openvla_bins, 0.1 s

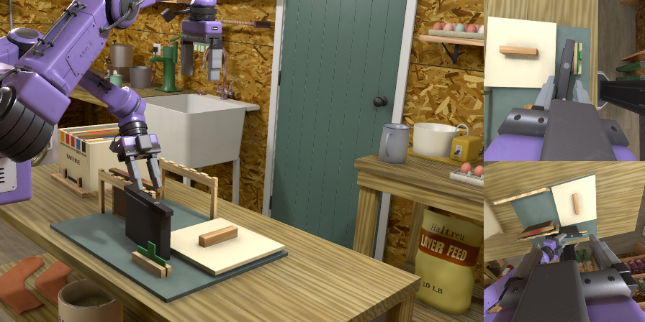R -100 -212 1368, -5 96 26, 67 23 -71, 94. L -226 60 1372, 28 94 -19, -80 12 -59, 39. Base. Camera 1464, 5 -96 -26

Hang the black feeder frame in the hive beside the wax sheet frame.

128 128 128 128 128 128 255 128 130 129 128 128 128 106 128 128 128
